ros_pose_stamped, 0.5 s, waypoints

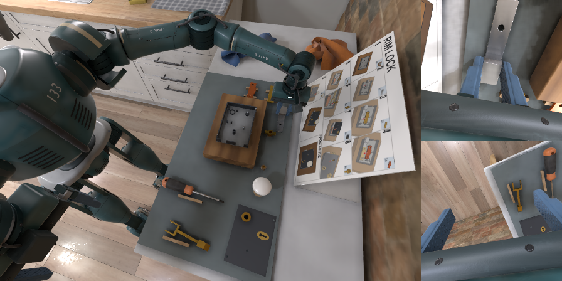R 329 -145 296, 0 1 -100, 0 100 1, 110. L 577 449 35, -1 1 -100, -99 -17 0, 25. Base. Camera 577 -42 656, -27 39 -88, 89 44 -7
right_pose: {position: {x: 0.3292, y: -0.1451, z: 0.2958}, orientation: {x: 0.000, y: 1.000, z: 0.004, w: 0.001}}
right_gripper: {position: 0.1100}
left_pose: {position: {x: 0.5767, y: 0.4492, z: 0.0347}, orientation: {x: -0.765, y: 0.644, z: 0.006, w: 0.002}}
left_gripper: {position: 0.0248}
base: {forward: 0.0000, left: 0.0000, turn_left: 0.000}

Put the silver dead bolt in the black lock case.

left_pose: {position: {x: 0.5763, y: 0.4461, z: 0.0643}, orientation: {x: -0.779, y: 0.627, z: 0.007, w: 0.002}}
left_gripper: {position: 0.0000}
base: {forward: -0.0002, left: -0.0001, turn_left: 0.000}
